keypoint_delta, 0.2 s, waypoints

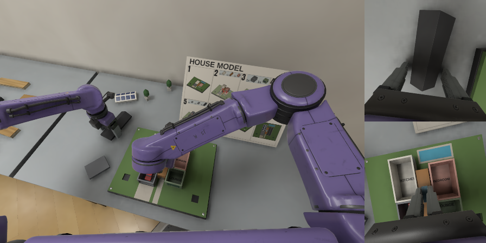R -58 558 235, 9 93 35, 97 0 -24, 13. L -310 617 385, 0 100 0, 89 0 -46, 76. Base. Head -1 55. Camera 1436, 0 82 57, 100 0 0

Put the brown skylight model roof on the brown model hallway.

R501500500489500503508501498 L500500500476500512523500488 B500500500
